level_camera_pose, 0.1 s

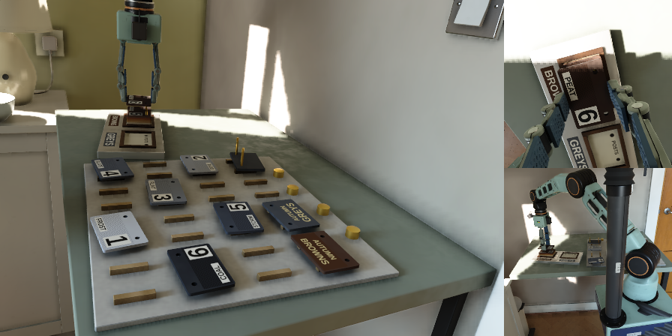R -248 234 995, 0 100 0, 97 0 24, 55. Base. Camera 319, 4 37 93, 99 -11 0
R438558499500600500597500524055 B500500500

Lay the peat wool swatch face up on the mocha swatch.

R438559499500600501597499524049
